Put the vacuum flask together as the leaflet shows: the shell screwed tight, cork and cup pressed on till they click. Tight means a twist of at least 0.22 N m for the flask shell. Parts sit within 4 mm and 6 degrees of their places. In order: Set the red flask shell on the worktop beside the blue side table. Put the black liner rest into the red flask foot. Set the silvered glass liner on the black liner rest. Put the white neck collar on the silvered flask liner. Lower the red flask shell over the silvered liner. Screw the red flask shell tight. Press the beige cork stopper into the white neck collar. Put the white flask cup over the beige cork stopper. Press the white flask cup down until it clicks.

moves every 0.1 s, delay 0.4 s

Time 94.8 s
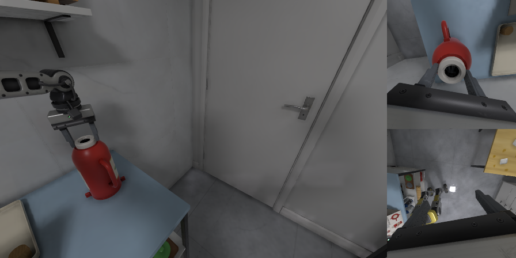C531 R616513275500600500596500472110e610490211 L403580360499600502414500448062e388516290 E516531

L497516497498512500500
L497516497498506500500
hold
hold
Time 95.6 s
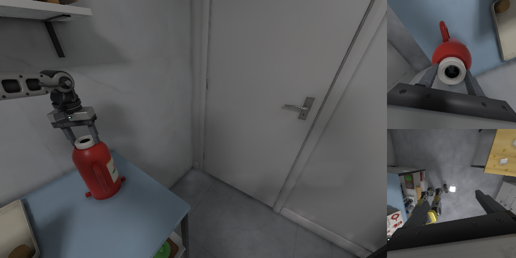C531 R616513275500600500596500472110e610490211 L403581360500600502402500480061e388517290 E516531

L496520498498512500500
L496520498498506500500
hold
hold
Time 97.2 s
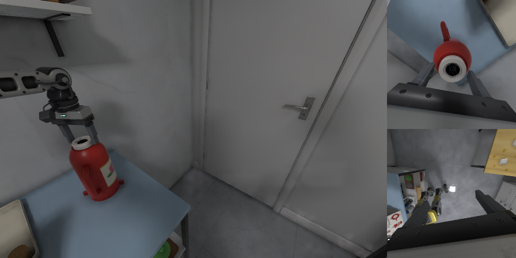C531 R616513275500600500596500472110e611489210 L403579359500600500400500508078e387518288 E516531

L524467500499478500500
L539470498498465500476
L550478495497458500500
L553488489497456500500
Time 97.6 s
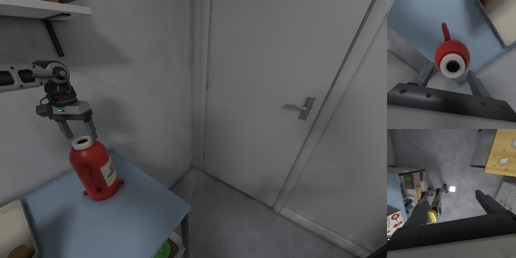C531 R616513275500600500596500472110e611489210 L403573359500600500400500506078e388516288 E516531

L547502477497455500500
L536513466498455500500e493498490
L513522459498455500500
L491527456497455500500
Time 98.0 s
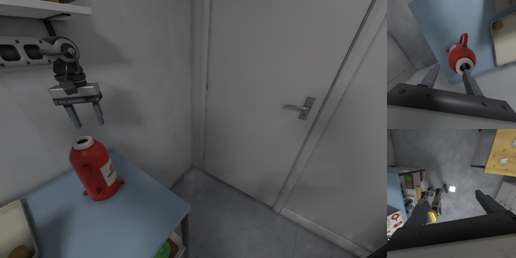C531 R616513275500600500596500472110e611489210 L418561358500600498407500463054e394507291 E516531

L478528460497458501500
L473525466497462501500
L476519474497469501500
L483513483498480501500e484548487
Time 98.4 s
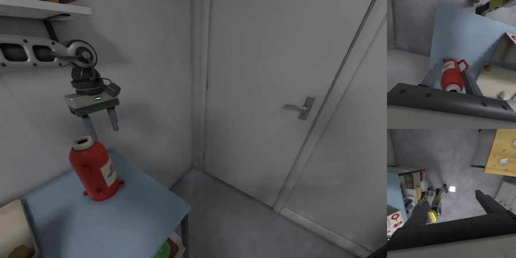C531 R616513275500600500596500472110e610489210 L432565345501600496449497414054e392505287 E516531

Re500500501 L488509489498487501500e491562496
L490507492498489501500e499574503
L490508492498489501500e504560502
L490507492499490501500e503534496
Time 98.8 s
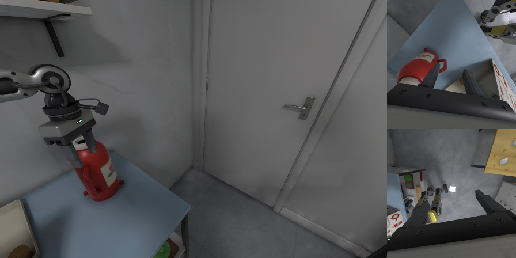C531 R616513275500600500596500472110e611490210 L423575330504600493501493400054e379521275 E516531

L489507490499490502500e500517491
L490506491499489501500e499509490
L488508491499487501500e497506486
L483512487498482501500e496508480
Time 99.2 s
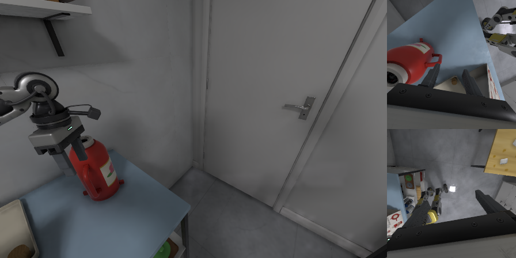C531 R616513275500600500596500472110e611489210 L419578327505600492519492402054e378547274 E516531

L477515483497476502500e496509475
L473516480497473503500e497511471
L468520477497467503500e498513464
L462526474496460504500e499511459
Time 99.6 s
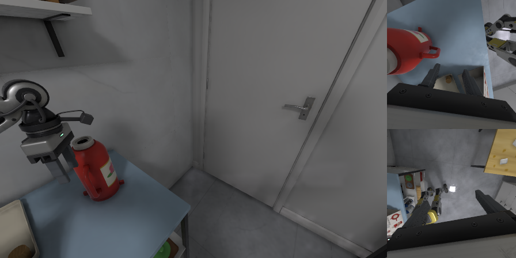C531 R616513275500600500596500472110e611490210 L414581323504600492535491407054e378553270 E516531

L458529473495457504500e501509458
L458530473495457505500e504512462
L459533475495457505500e507515468
L462536477495457506500e509516474
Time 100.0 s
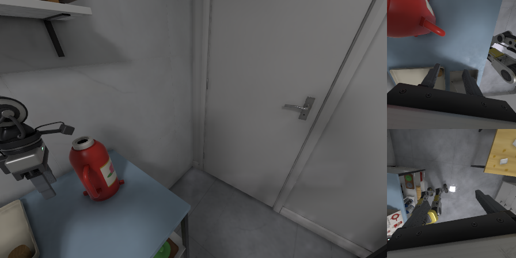C531 R616513275500600500596500472110e611490210 L403588315505599490570489429054e376559257 E516531

L469536482496461505500e508512481
L477535487496467505500
L486528492497476504500
L494520497498484503500
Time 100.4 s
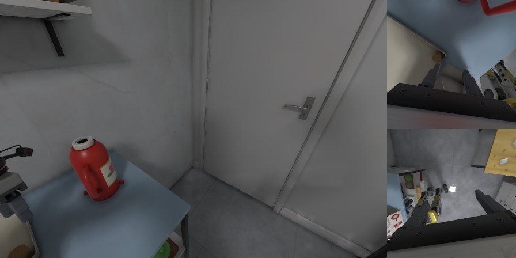C531 R616513275500600500596500472110e611490210 L385601303507599487599491486054e378564241 E516531

L499512499499491501500
L500506499
hold
hold
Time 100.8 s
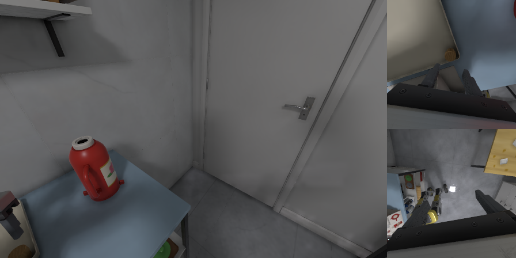C531 R616513275500600500596500472110e611490210 L374615297507598484594499534054e380568235 E516531

hold
Le497493498
Le493483497
Le491477497
L499499500e492477498
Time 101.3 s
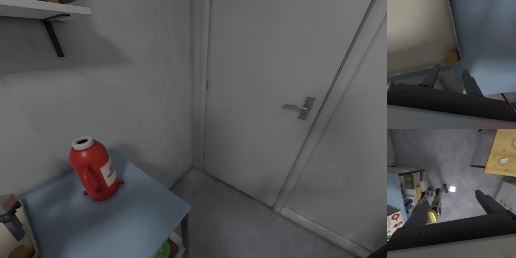C531 R616513275500600500596500472110e610490210 L374618297507598484591500542054e381569235 E516531

Le492475500
Le493477501
hold
hold
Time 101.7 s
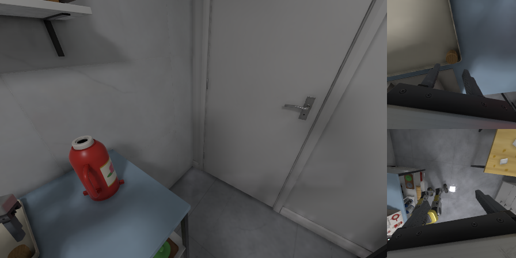C531 R616513275500600500596500472110e611489210 L374618297508598484591500542054e379563234 E516531

hold
L501501500498503500500
L500503499496505500500e499501508
L500504499493508499500e499504513
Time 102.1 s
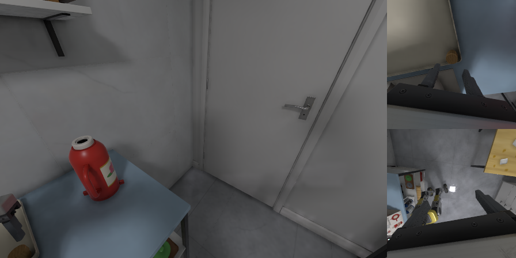C531 R616513275500600500596500472110e611489210 L374618297508598484591500542054e376555235 E516531

L500505499491510498500e499505517
L500505498490511498500e499505519
L500505498490512498500e500505519
L500505498490512498500e500504519
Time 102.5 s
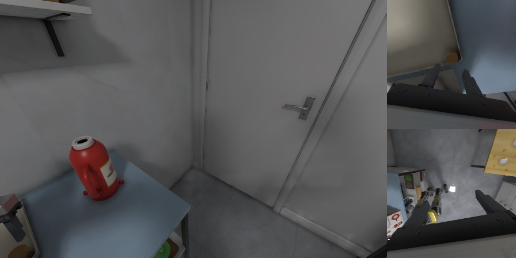C531 R616513275500600500596500472110e611489210 L374618297507598481592501538054e376555236 E516531

L500506498490511497500e499498520
L500510498491509497500
L500514499494507497500
L499518500497504499500
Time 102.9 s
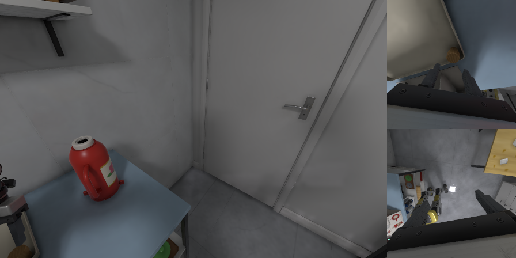C531 R616513275500600500596500472110e611490210 L374621296506594467597502523054e375557244 E516531

L499519500499501500500
L500517500
L500513500
L500507500
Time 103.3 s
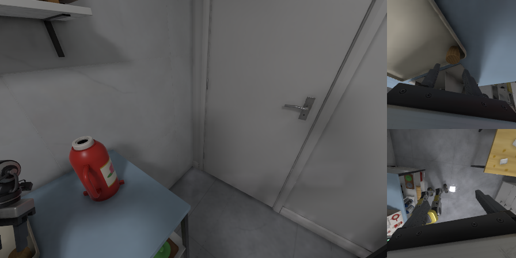C531 R616513275500600500596500472110e611490210 L374625295504589454600500509054e375556251 E516531

hold
hold
L500500500500500500460
L500501500500500500460
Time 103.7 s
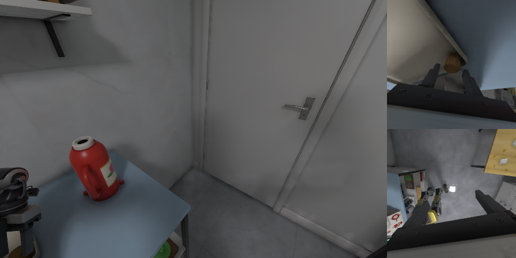C531 R616513275500600500596500472110e611490210 L374632295503588453600500508054e375556255 E516531

L500501500500500500460
hold
hold
L500500501500500500463
hold
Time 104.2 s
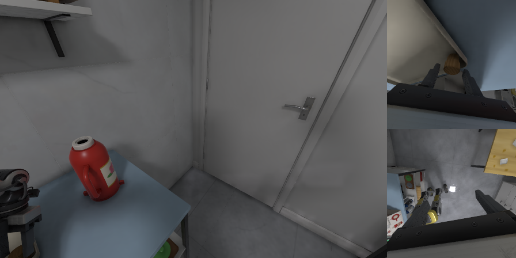C531 R616513275500600500596500472110e611490210 L374633295503588453600500508054e375556255 E516531

L500500500
hold
hold
hold
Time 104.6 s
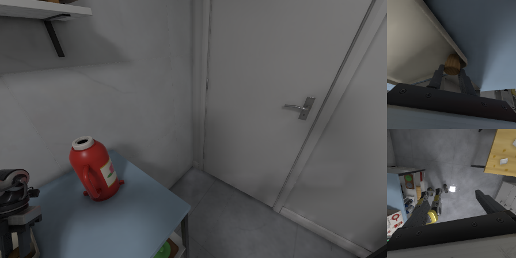C531 R616513275500600500596500472110e611490210 L374633295503588453600500508035e375556255 E516531

hold
L500492501
L498484503
L491477511
L484471521500501500500
L480463532500509500500
L478459538500518500500
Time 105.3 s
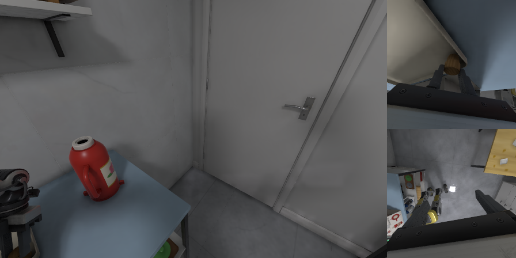C531 R616513275500600500596500472110e611490210 L374632296504588453600500508035e375556255 E516531

L480456541500525500500
L484455542500527500500
L490454543500528501500
L496454544500528501500
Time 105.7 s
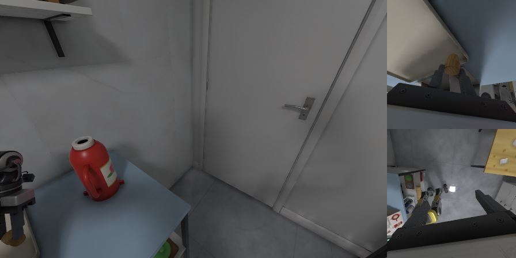C531 R616513275500600500596500472110e611490210 L368620304502589453600500503035e375551261 E516531

L503454543500528500500
L510455542500527500500
L519456540500527500500
L527458537500528500500
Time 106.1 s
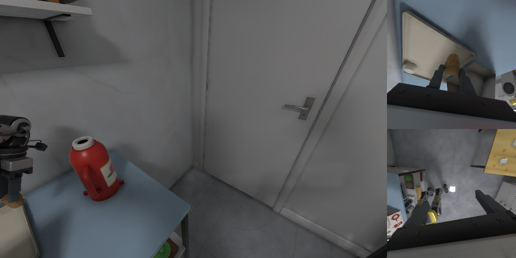C531 R616513275500600500596500472110e611490210 L361600322484588456594500466035e378536276 E516531

L534460534500528500500
L540464531500528500500
L547469527500527500500
L550475523500526500500
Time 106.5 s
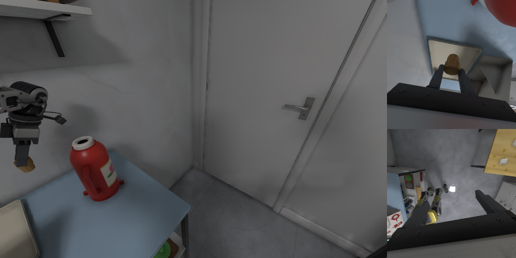C531 R616513275500600500596500472110e611490210 L365581340468588466573500431035e385523287 E516531

L549484517500524499500
L543493512500521499500e509493506
L530502508500513499500
L517508504500506500500
